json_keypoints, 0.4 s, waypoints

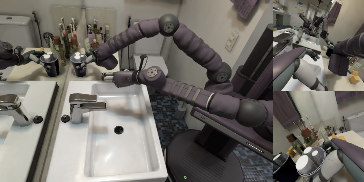R 362 -916 89, 49 -70 -52, -82 -57 0, 85, tips 15 -11 140, 21 89 141, 4 89 141, -12 84 136, -27 86 121. L 370 -614 172, -41 -74 -53, -87 49 0, 108, tips 15 20 139, 23 -104 140, 7 -103 140, -9 -32 70, -22 -32 62. Camera 920 -122 741, -62 -40 -68, -61 78 10
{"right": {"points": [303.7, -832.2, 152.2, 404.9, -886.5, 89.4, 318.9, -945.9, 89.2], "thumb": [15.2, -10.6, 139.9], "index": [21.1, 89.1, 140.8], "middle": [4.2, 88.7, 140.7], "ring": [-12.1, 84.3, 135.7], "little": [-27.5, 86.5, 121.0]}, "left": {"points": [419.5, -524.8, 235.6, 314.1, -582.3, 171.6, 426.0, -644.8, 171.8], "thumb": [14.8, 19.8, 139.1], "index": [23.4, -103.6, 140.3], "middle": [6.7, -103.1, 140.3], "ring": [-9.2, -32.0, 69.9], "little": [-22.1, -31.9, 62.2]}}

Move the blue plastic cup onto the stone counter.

{"right": {"points": [263.3, -800.0, 166.4, 366.9, -842.0, 103.8, 303.2, -904.5, 104.1], "thumb": [15.3, 0.7, 141.5], "index": [21.0, 81.2, 139.7], "middle": [4.3, 84.3, 140.1], "ring": [-12.2, 84.0, 135.6], "little": [-27.5, 85.8, 121.0]}, "left": {"points": [419.5, -525.0, 235.9, 314.1, -582.4, 171.9, 426.0, -645.0, 172.0], "thumb": [15.0, 19.0, 138.7], "index": [23.3, -103.8, 140.3], "middle": [6.7, -103.3, 140.3], "ring": [-9.2, -32.2, 69.2], "little": [-22.1, -31.9, 62.3]}}
